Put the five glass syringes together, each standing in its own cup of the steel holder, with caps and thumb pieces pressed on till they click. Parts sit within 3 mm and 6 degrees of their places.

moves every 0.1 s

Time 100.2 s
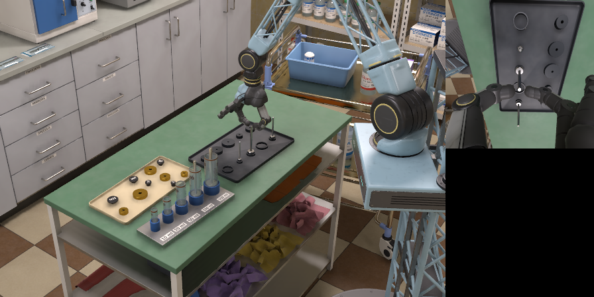C532 R525787757500600500424500565016t500479658i530624657m500519661r470625657e580622722

Rt500505500m500494500
hold
Rt500504500m500494500
Rt500504500m500494500
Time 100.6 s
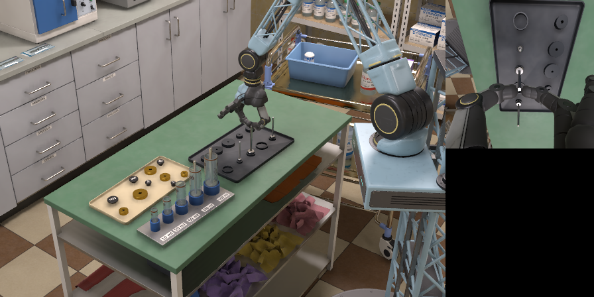C532 R525787757500600500424500565004t500484658i530624657m500512661r470625657e580622722

Rt500504500m500494500
Rt500504499
Rt500502497i500498502m500494496r500498502
Rt500503497i500496503m500493495r500496504
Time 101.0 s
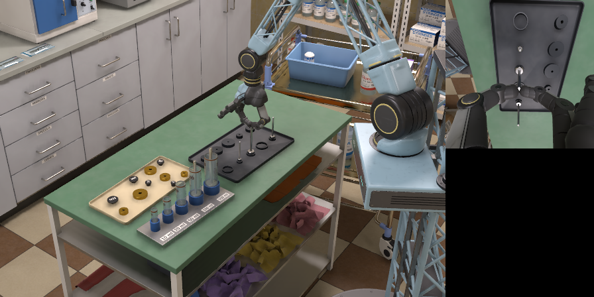C532 R525787757500600500424500565001t500486658i530624658m500510661r470624657e581622722

Ri500495504m500493496r500495505
Rt500505498i500496504r500495504
Ri500497503m500493497r500498501
Rt500506497i500496503m500492496
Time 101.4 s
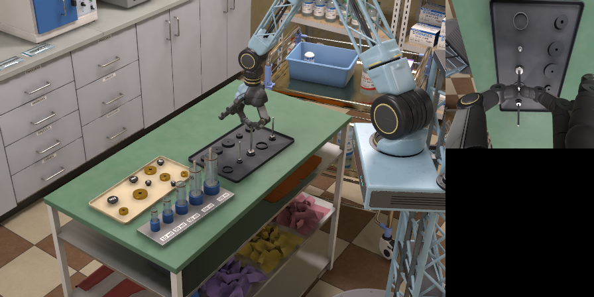C532 R525787757500600500424500565000t500486658i530619662m500509661r470616665e581622722

R500500500i500499500m500491495r500503498
hold
R500499500t500507496i500505496m500489494r500504497
R500498500
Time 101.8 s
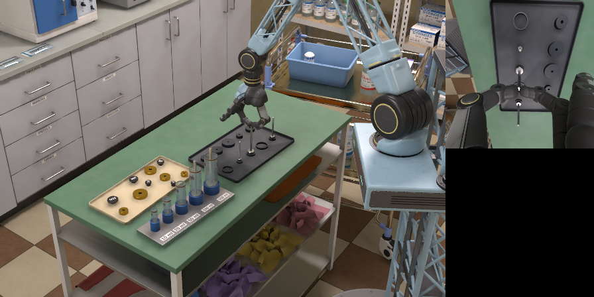C532 R525787757500600500424500565000t500486658i530614666m500509661r470618663e581622722

R500497500m500488493r500501499
R500496500
R500487500t500509495i500503498m500486492r500499501
R500473500i500502498r500498501
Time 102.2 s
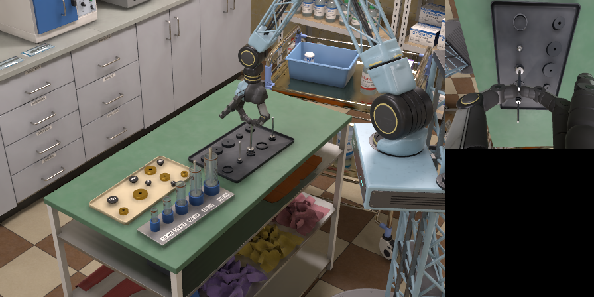C532 R525783757500600500424500565000t500486659i530616664m500509661r470618663e582621721

R499458497t500510494m500485491
R497449494
R492447488i500496503m500484490r500495503e521478474
R487450481t500511493i500494504m500483489r500494504
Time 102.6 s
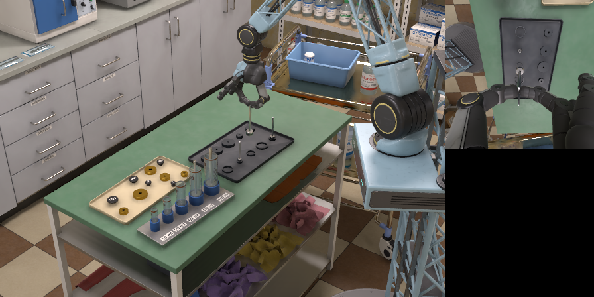C532 R523762754499600501424499565000t500486659i530615665m500509661r470613666e591611710

R482457473
R476465464t500512492i500496503m500482488r500496503
R473473459i500497502m500481487
R471480457
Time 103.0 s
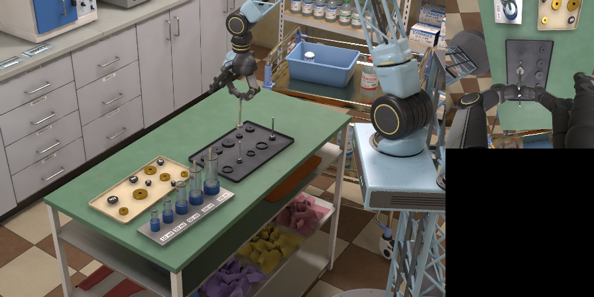C532 R513747738500600501424499566000t500486659i530609669m500509661r470609669e593605698

R470484455t500513491i500498501m500480486r500498501
R469485455i500498501m500479486r500498501
R470486455
R470486455t500514491i500498501m500478485r500498501e491500489
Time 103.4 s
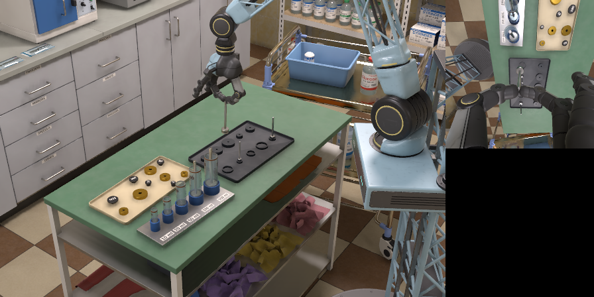C532 R499741718500600501424500566000t500486659i530607670m500509661r470607670e589604690

R470486454t500515490i500498501m500477484
R469485454
R470486454i500498501m500476483r500498501
R470486455t500516489i500498501m500475482
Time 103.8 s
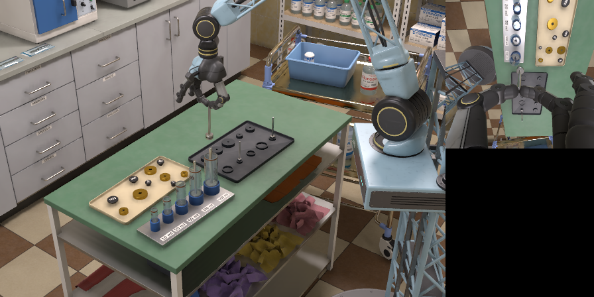C532 R486735699500600501424500566000t500486659i530605671m500509661r470605671e584604685

R470486455
R470486455t500517488i500498501m500474481r500498501
R470490455
R471497456t500518488i500497502m500473480r500497502e478509495
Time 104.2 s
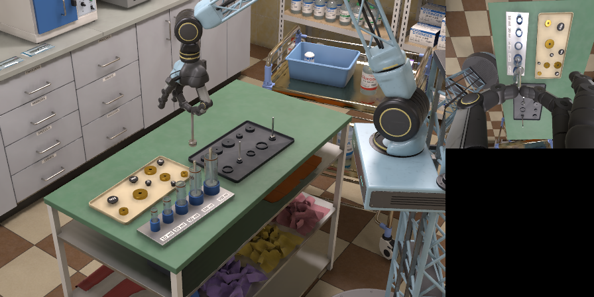C532 R473730679500600500424500566000t500486659i530603672m500509661r470603672e577606680

R474509461
R478523469t500518487i500497502m500472478r500497502
R485533478
R491538487t500519486i500498501m500470477r500498501
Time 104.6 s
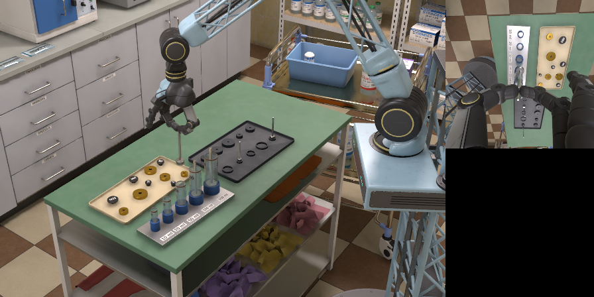C532 R465738668501600500424500566000t500486659i530600674m500509661r470600674e565612678

R496534494
R499525498t500520485i500498501m500469475r500498501
R501516500
R501512500
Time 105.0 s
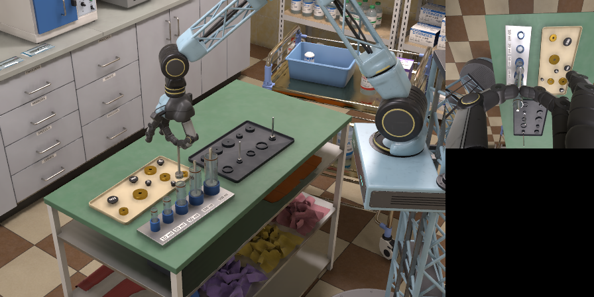C532 R464751666500600500424500565000t500486659i530599675m500509661r470599675e559616679

R500509500t500521484i500497501m500468473r500498501
R500505500
Rm500467473r500497501
hold
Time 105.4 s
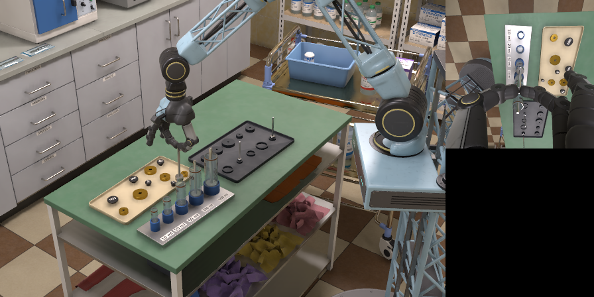C532 R464753666500600500424500565000t500486659i530596676m500509661r470596676e558617679

hold
R499506501499500498500i500499501
R499512502498500497500
R498516502
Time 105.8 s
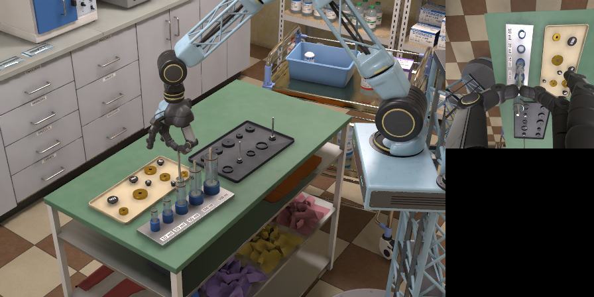C532 R464756666503600498424503565000t500486659i530595676m500509661r470595676e556619680

R499518501499500499500
R501526500e487512505
R500539500e482517505
R500547500e478520504
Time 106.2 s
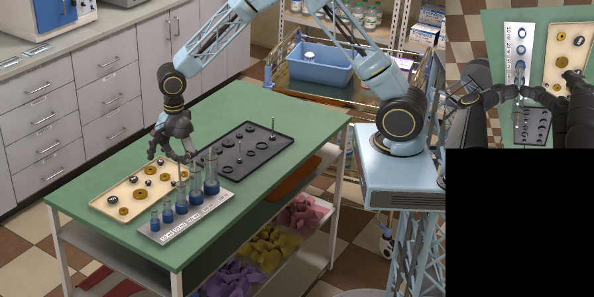C532 R463767666503600498424504565000t500486659i530595677m500509661r470595676e550623682

R501546500e478520503
R501537500e483517501
R501527500e488513500
R501516500e493507500
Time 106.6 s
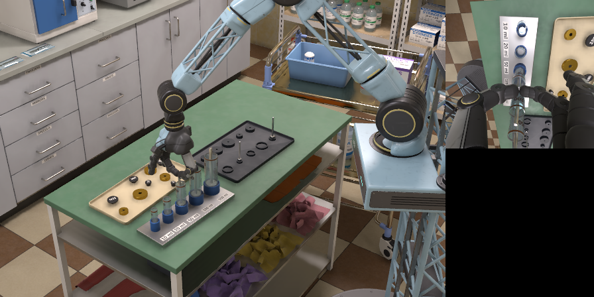C532 R463780666503600498425504565000t500486658i530595677m500510661r470595676e543630683

Re497503500
R501504501
R500501500
R500500500
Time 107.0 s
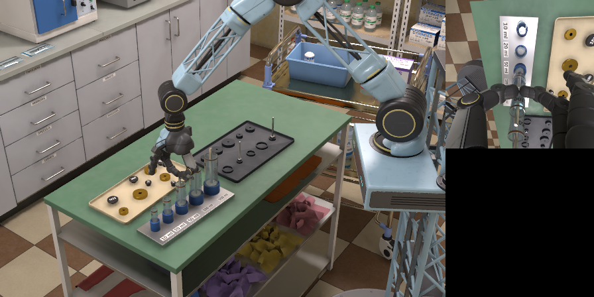C532 R464780666503600498425504565000t500486659i530595677m500509661r470595676e544630683

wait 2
R501501501t500512493m500481488
Rt500500499m500499500
R501500501t500499500m500501500
Rt500499500
Rt500499500m500502500
Rt500498500m500502500
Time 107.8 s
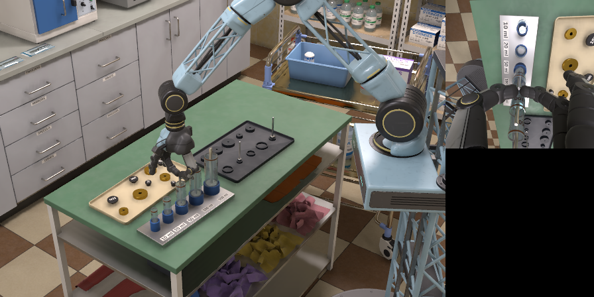C532 R464780666503600498424504565002t500485659i530595677m500510661r470595676e544630683

Rt500494500i500502499m500505500r500502499
R500498500t500492500i500516491m500508500r500515492
R501483500t500495499i500519489m500507499r500517491
R502467501t500498499i500519488r500516490
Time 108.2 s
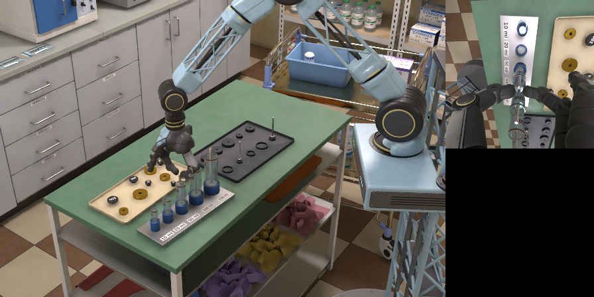C532 R464779666503600498424504565013t500480659i530603672m500516661r470603672e545628683

R507458509i500515489r500515489
R513461518i500511491r500513490e529477506
R521475531501500500500i500508494r500509493e528481512
R528492539r500505496
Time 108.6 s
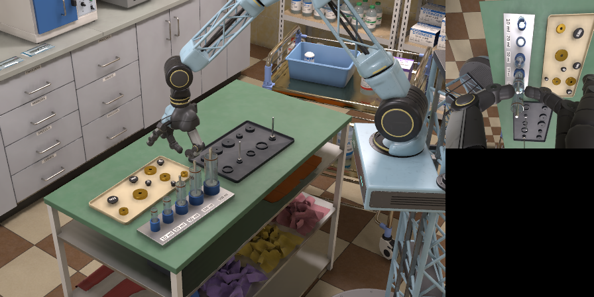C532 R470762674502600499425503566017t500479658i530623659m500519660r470622659e557619685

R530502542500500500500i500502498
R530506543
R530507544i500501499
R530508543i500503497
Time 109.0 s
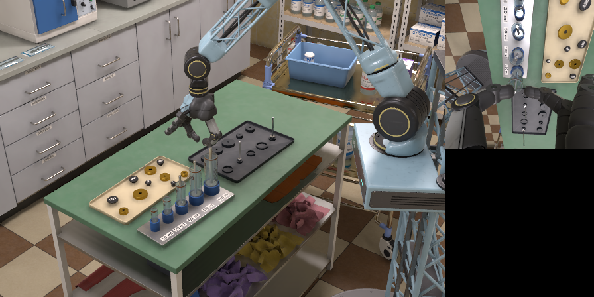C532 R483763693502600499424502565017t500479658i530621661m500519660r470624657e566615691

R530508543i500503497
R531507543i500504496e518497518
R531507543e518497519
R531507543501500500500e517498518
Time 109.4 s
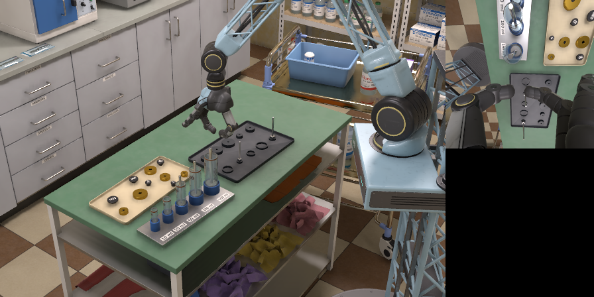C532 R494766709502600498424503565017t500479658i530620661m500519660r470624657e574614699

R529507543e516499517
R530507543
R530507543
R530508543
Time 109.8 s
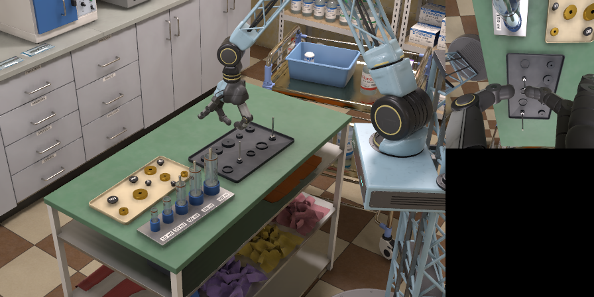C532 R507769728502600499424502565017t500479658i530621660m500519660r470624657e581614707

R531508542500500501500
R531507543
R531506543
R530507543
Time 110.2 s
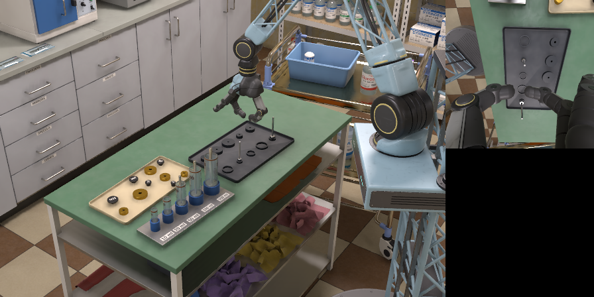C532 R521773746501600499424501565017t500479658i530621660m500519660r470624657e588615715

R530507543e516506521
R530507543e517507521
R530507543501501500500e517507520
R530508542
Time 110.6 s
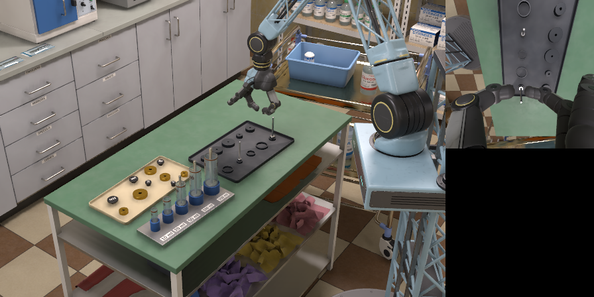C532 R535776767500600499425501566017t500479658i530621660m500519660r470624657e595618724

R529510541501500500500
R527514539
R519520527
R510524514
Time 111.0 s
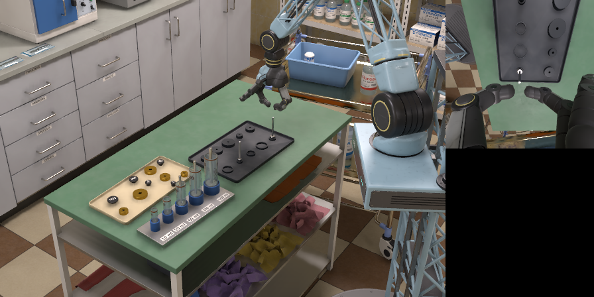C532 R546781782500600499425501566017t500479658i530621660m500519660r470624657e600623733

R503516505
hold
hold
hold
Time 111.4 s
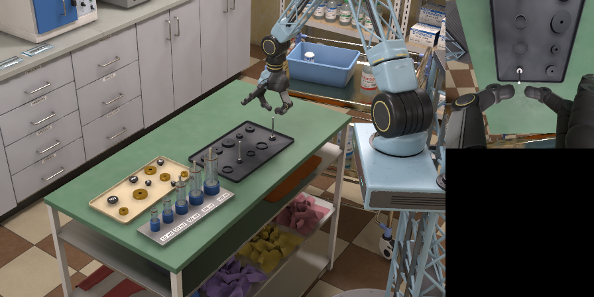C532 R547787784500600500425501566017t500479658i530621660m500519660r470624657e599626736

R500508500
R501515500
R501516500
R500513499
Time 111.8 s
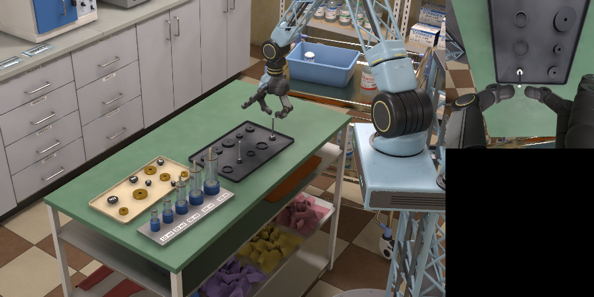C532 R548792784501600500425501566017t500479658i530621660m500519660r470624657e597628738

R500508499
hold
hold
hold
Rt500503500i500504497m500497500
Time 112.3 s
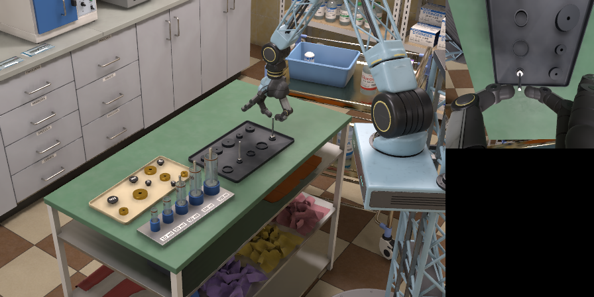C532 R548794784500600500425500566017t500479658i530621660m500519660r470624657e596629739

Rt500505500m500495500
hold
Rt500504500m500495500
Rt500503500m500495500
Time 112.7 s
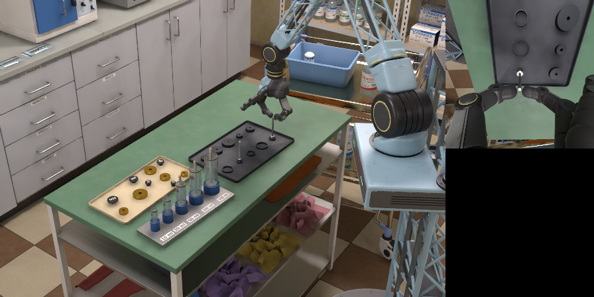C532 R548794784500600500425500566008t500483658i530624657m500514660r470624657e596629739

Rt500503500m500495500
Rt500504500m500495500
Rt500504500m500496500
Rt500499500m500499500
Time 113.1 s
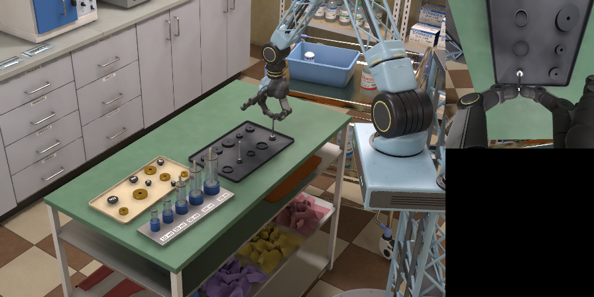C532 R548793784500600500425500566000t500486658i530625657m500510661r470624657e596629739

Rt500501498i500498502m500495497r500498502
Rt500503498i500496504m500493496r500496503
Rm500494497r500495504
Rt500504498i500498502r500496504
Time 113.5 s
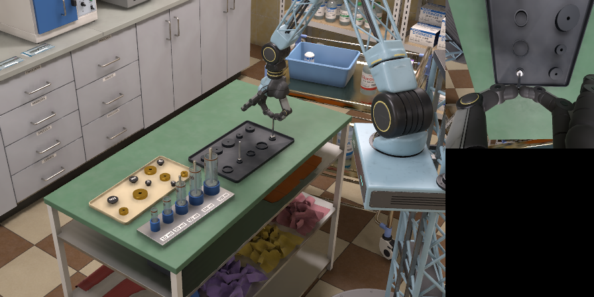C532 R548793784500600500425500566000t500486658i530622660m500509660r470620660e596629739

R500500500t500505498i500499501m500493497r500497503
R500499500i500499501m500493496r500496503
Rt500505497i500498501m500492495r500498501
R500498500t500506497i500498501m500491495r500499501
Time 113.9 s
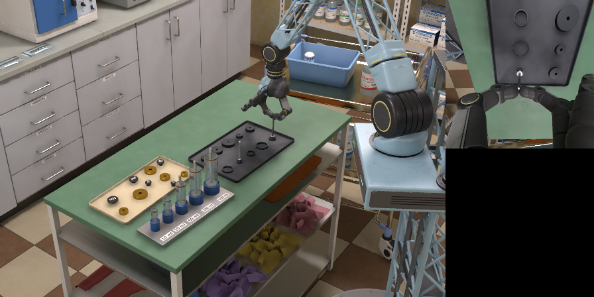C532 R548793784500600500425501566000t500486658i530621661m500509660r470617664e596629739

R500497500t500506496i500499501m500490494r500498501
R500496500t500507496i500495504m500489494r500497502
R500487499
R499473499t500508496i500498502m500488493r500498501e513485489
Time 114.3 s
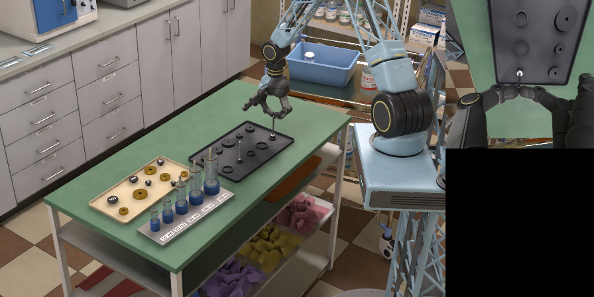C532 R548791784501600500425501566000t500486658i530615665m500509660r470614665e597628737

R496460495t500508495i500499501m500487492r500498501
R492453488
R485454479t500509494i500500499m500485491r500499501
R478461469
